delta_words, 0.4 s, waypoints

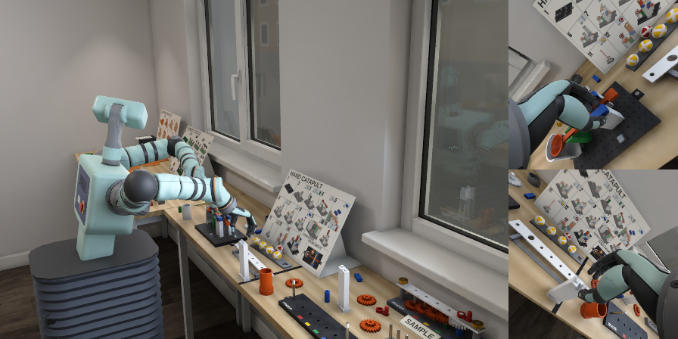R -60 653 1519, 0 100 0, 91 0 42, 31, tips 12 17 105, 18 61 105, 4 61 105. L -163 716 1856, -4 100 -6, -90 -6 -44, 16, tips 13 -25 104, 18 -54 103, 4 -54 102. Base. Camera 816, -1 27 96, 100 3 0

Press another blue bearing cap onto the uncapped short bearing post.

R right 0 open 1t500500500m500501501 L right 7 up 15 away 5 tipaway 4 tipright 7 open 7t500504500i499497502m500497503
